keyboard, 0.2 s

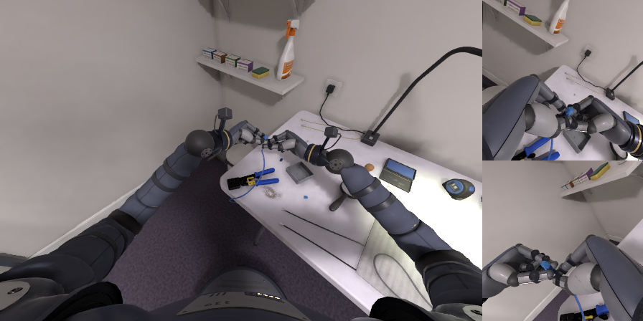R 85 384 401, -97 26 2, 2 0 100, 0, tips 16 38 125, 17 50 125, 6 45 63, -10 44 56, -22 42 50. L 77 361 400, 89 46 -2, -2 0 -100, 0, tips 15 -37 124, 16 -54 126, 6 -45 63, -10 -43 56, -22 -42 51. Base. Head 2 50. Camera 1323, 0 76 65, 100 0 0

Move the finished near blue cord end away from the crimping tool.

R> a1 r3
